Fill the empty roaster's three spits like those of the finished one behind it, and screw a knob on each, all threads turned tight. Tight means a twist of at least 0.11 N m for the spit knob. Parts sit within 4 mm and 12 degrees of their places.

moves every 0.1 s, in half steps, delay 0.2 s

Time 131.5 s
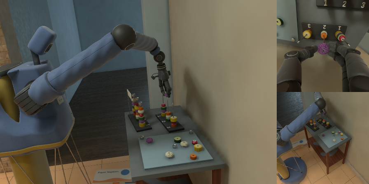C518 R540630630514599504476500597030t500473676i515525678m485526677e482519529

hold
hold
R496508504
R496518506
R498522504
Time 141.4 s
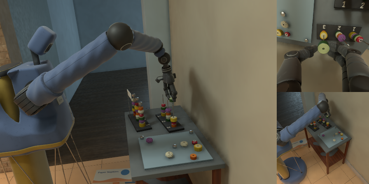C518 R546629606514599504476500597032t500473676i515527678m485526677e480517510

R498520502
R496526502
R498536502
R500556502e518534505
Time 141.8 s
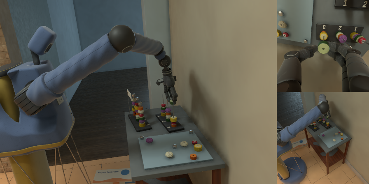C518 R546634606514599504476500597032t500473676i515527678m485526677e481520510

R498574502e522542507
R498576502e522546506
R498564502
R496544500
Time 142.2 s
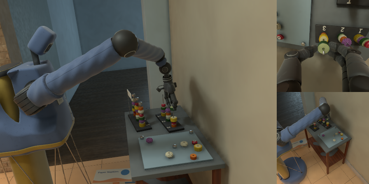C518 R546646606514599503476500597032t500473676i515527678m485526677e485526511

R496526500500500500500t500506498i500495499m500496499
R498510502t500502500i500498500m500499500
Rt500499500i500501500m500501500
Rt500498500i500502500m500502500
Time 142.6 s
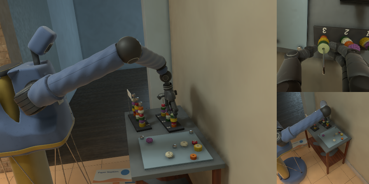C518 R546658606514599503476500597032t500473676i515527678m485526677e487533511

R498498502t500497500i500503500m500503500
Rt500496500i500504500m500504500
Rt500495500i500504500m500504500
Rm500503500
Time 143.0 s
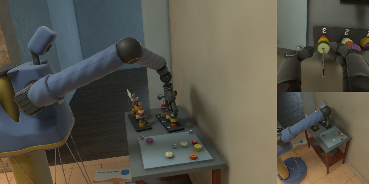C518 R546658606514599504476500597037t500470677i515530678m485529678e488533511

Ri500501500
hold
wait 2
R494474502
R490446499
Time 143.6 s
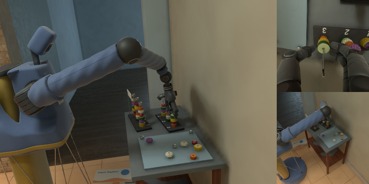C518 R546658606514599504476500597046t500465677i515533678m485533678e488533511

R486420499e480458493
R484404499e476448494
R484394499e472446494
R484398495t500499500i500501500m500502501e472450492
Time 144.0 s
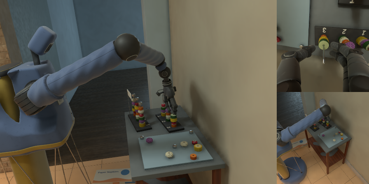C518 R544648605514599504476500597046t500465677i515533678m485533678e485527509

R492412473e473458478
R500430448m500501500e475468458
R505472426e484494441
R510514412e493514433
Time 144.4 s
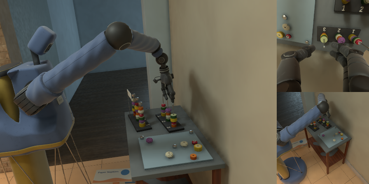C518 R542626602514599503476500597047t500464677i515534678m485534678e478515505

R514546413e501530434
R511560421e504538440
R509564422e504540442
R509562422e502542444
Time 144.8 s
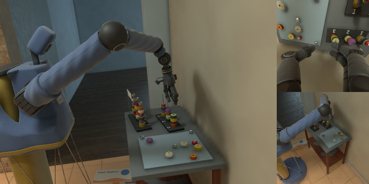C518 R545628584514599504476500597048t500464677i515534678m485534678e475516491

R509564422e502544444
R511564423e500544446
R511562423e499542450
R511564425e497542452
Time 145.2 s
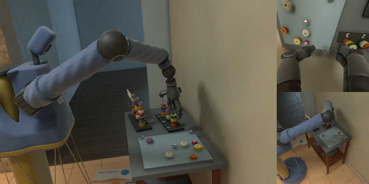C518 R547643566514599504476500597048t500464677i515534678m485534678e475524478

R511556433
R506546444e501550458
R503530460e502550464
R502518476e504540476
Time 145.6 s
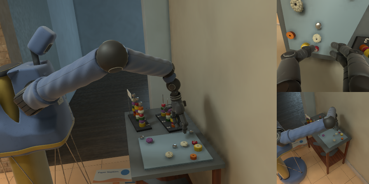C518 R551657549514599504476500597048t500464677i515534678m485534678e474532467

R501506490e505524490
hold
hold
hold
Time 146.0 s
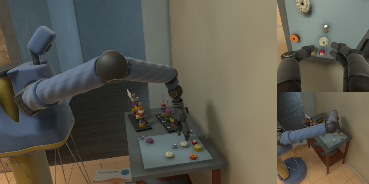C518 R552662543514599504476500597048t500464677i515534678m485534678e474539461

hold
R498518502
R498538504
R498548502
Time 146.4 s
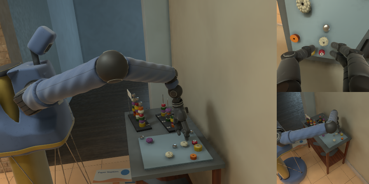C518 R552662543514599503476500597048t500464677i515534678m485534678e474540461

R498546502t500505500i500495500m500496500
R498538502t500513500i500487500m500488500e512524507
R498524502t500513500m500488500
R496510502t500512500i500488500m500488500
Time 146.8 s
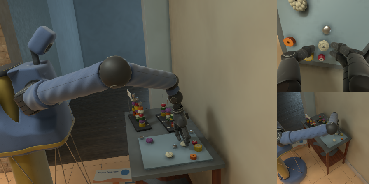C518 R552672543514599503476500597046t500465677i515533678m485533678e476546461

Rt500503498i500498498m500500499
Rt500506497i500496498m500498498
Rt500509496i500494497m500496498
R498500500m500495498
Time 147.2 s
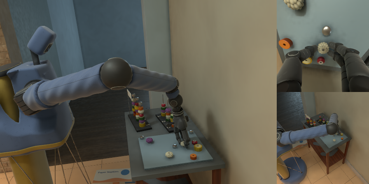C518 R552675543514599503476500597031t500472678i515526679m485525679e477547461

hold
hold
R498474502
R496448506
R492422524e493462512
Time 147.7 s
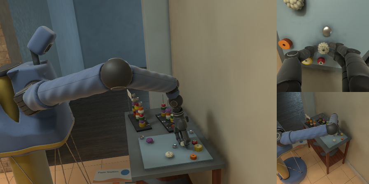C518 R552676543514599504476500597030t500473676i515526678m485526677e477547461

R491410543e498454528
R490408561e503456540
R487418571e507462547
R487422575e509462551
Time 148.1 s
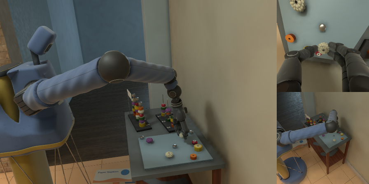C518 R551661548514599504476500597030t500473676i515526678m485526677e475539463

R487422577e508462555
R487424579e508464557
R486430583e510468561
R484438591e511472569
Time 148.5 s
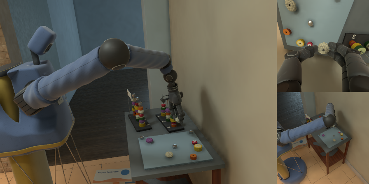C518 R548644564514599503476500597030t500473676i515526678m485526677e476529474

R483450597e513478573
R483462601e515484577
R483472603e516490581
R481484605e518498585
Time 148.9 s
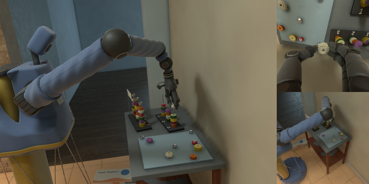C518 R545631584514599503476500597030t500473676i515526678m485526677e477521489

R481492607e516502583
R481496607e516506587
R483496607e503490596
R482498609e493478602
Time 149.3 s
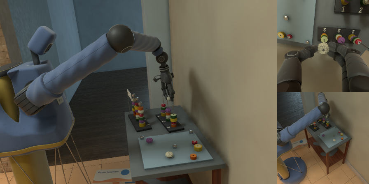C518 R541627607513599503476500597030t500473676i515526678m485526677e480519508

R481496607e495492598
R481496605e502508592
R483498603e502514590
R484498593e498514584
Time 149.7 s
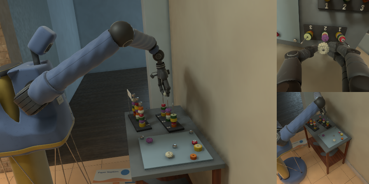C518 R537627631513599503476500597030t500473676i515526678m485526677e480516531

R485500579e497516572
R488506551e501518546
R494514526e504518522
R497510510
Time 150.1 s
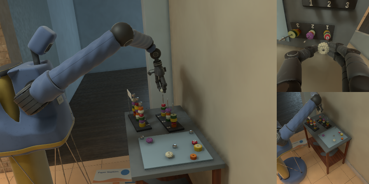C518 R534627651513599503476500597030t500473676i515526678m485526677e479517549

hold
hold
hold
hold
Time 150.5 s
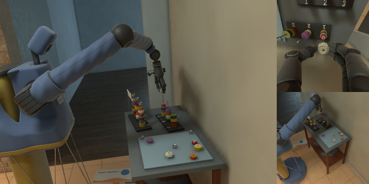C518 R534630654513599503476500597030t500473676i515526678m485526677e479519552

R500508502
R500520502
R498522502
R498522502
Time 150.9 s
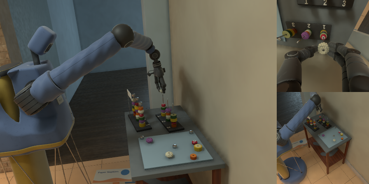C518 R534630654513599503476500597030t500473676i515526678m485526677e479520552

R498530500
R498544500
R498556502
R498564502e515538509
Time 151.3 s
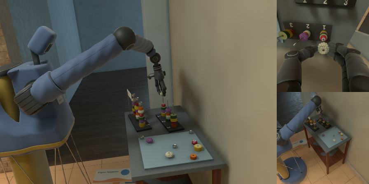C518 R534636654513599503476500597030t500473676i515526678m485526677e481523552

R498550502
R498530502t500506498i500495498m500496499
R498512500t500502500i500498500m500499500
Rt500499500i500501500m500501500
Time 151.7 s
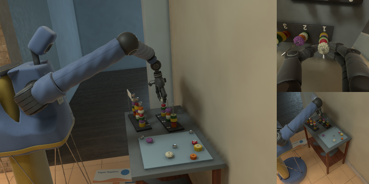C518 R534649655513599503476500597030t500473676i515526678m485526677e484530553

Rt500498500i500502500m500502500
Rt500497500i500503500m500503500
Rt500496500i500504500m500504500
Rt500494500i500506500m500506500
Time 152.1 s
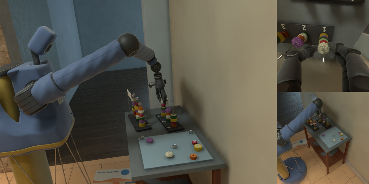C518 R534651654513599504476500597034t500472677i515528678m485528678e485531553

Ri500504500m500504500
hold
hold
hold
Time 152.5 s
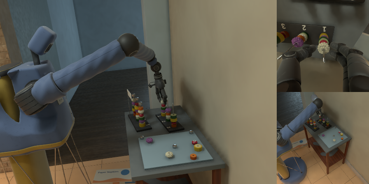C518 R534651654513599504476500597045t500466677i515533678m485533678e485531553

hold
R494474502
R490446499
R486416499
R484402497t500498500i500502500m500502500e476448492
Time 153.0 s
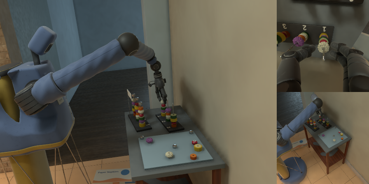C518 R533647654513599503476500597046t500465677i515533678m485533678e484530553

R487400481500498500500e473440482
R494410464500496500500
R510442435500488500500
R526476408498480502500
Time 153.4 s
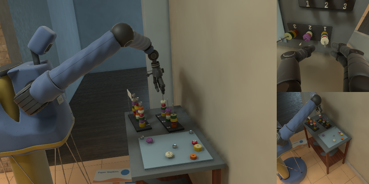C518 R531627651514599504475500597049t500463677i515535678m485535678e479518548

R531494396498480502500
R531496398500480502500e500494414
R529498400500480500500e496494418
R529500402498482500500e497500422
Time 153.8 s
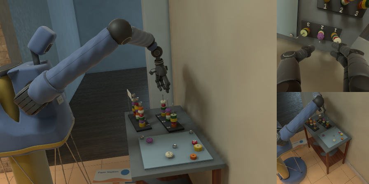C518 R537622631513599506462500592050t500463677i515535678m485535678e478513531

R529508400498482500500e497506424
R531514400500482500500e497510424
R531522402500480500500e497516428
R531528404500478500500e499518434
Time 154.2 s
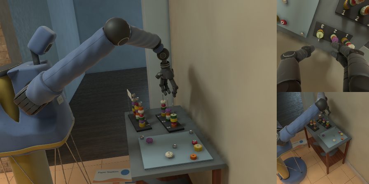C518 R544623608512599507448500586050t500463677i515535678m485535678e477511512

R527536406498480500500
R526542410498480500500
R526546412498480500500
R526546414500480500500
